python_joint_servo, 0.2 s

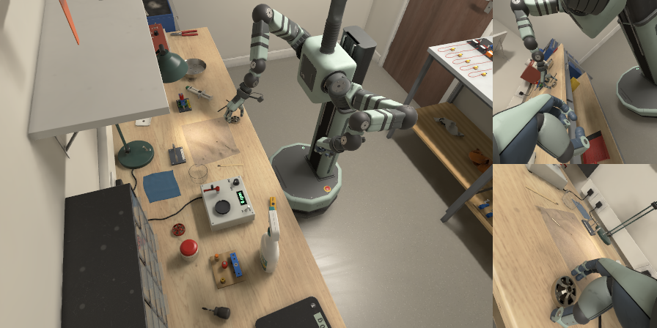R joints 132 -2 46 108 37 9 1, 498 22 19, 0 0 -100, 97 26 0, 61, tips 13 2 104, 20 76 106, 5 76 105, -8 34 56. L joints 57 116 139 111 84 -54 -149, 249 430 115, -1 0 -100, -34 94 0, 6, tips 14 -26 90, 15 -53 92, 5 -36 63, -9 -34 56. Torso joints 669. Base. Camera 832 1123 1115, -21 -58 -79, -95 32 2
right.servo_j([2.304, -0.031, 0.803, 1.879, 0.645, 0.156, 0.019])
right.gripper.move(0.061)
right.move_thumb(0.013, 0.002, 0.104)
right.move_index(0.020, 0.076, 0.106)
right.move_middle(0.005, 0.076, 0.105)
right.move_ring(-0.008, 0.034, 0.056)
left.servo_j([0.994, 2.024, 2.432, 1.941, 1.463, -0.939, -2.603])
left.gripper.move(0.006)
left.move_thumb(0.014, -0.026, 0.090)
left.move_index(0.015, -0.053, 0.092)
left.move_middle(0.005, -0.036, 0.063)
left.move_ring(-0.009, -0.034, 0.056)
torso.move(0.669)
base.move(0.000, 0.000, 0.000)

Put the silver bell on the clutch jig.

right.servo_j([2.301, -0.033, 0.801, 1.879, 0.643, 0.161, 0.020])
right.move_thumb(0.013, 0.003, 0.105)
right.move_middle(0.005, 0.077, 0.105)
left.move_index(0.014, -0.053, 0.092)
left.move_middle(0.005, -0.036, 0.062)
